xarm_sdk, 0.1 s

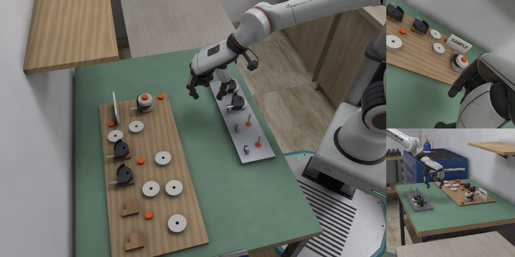R 239 -488 106, -2 0 -100, 48 -88 -1, 34, tips 22 28 176, 22 106 178, 9 62 105, -14 58 92, -31 56 82. Base. Camera 889 -112 827, -53 -36 -77, -55 84 -1
arm.set_servo_cartesian([238.9, -487.9, 106.5, -179.1, 1.0, 28.7])
arm.set_gripper_position(215)
arm.move_thumb(21.6, 27.9, 176.3)
arm.move_index(21.7, 105.9, 177.9)
arm.move_middle(9.1, 61.5, 104.9)
arm.move_ring(-14.2, 57.6, 91.9)
arm.move_little(-30.7, 56.5, 81.9)
base.move(0.0, 0.0, 0.0)

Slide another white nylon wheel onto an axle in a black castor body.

arm.set_servo_cartesian([286.7, -489.6, 106.0, -179.6, 0.0, 37.7])
arm.set_gripper_position(219)
arm.move_thumb(21.5, 27.8, 176.3)
arm.move_index(21.7, 106.2, 177.9)
arm.move_middle(9.1, 61.7, 105.8)
arm.move_ring(-14.3, 57.7, 93.2)
arm.move_little(-30.7, 56.5, 83.9)
base.move(0.1, 0.0, 0.0)
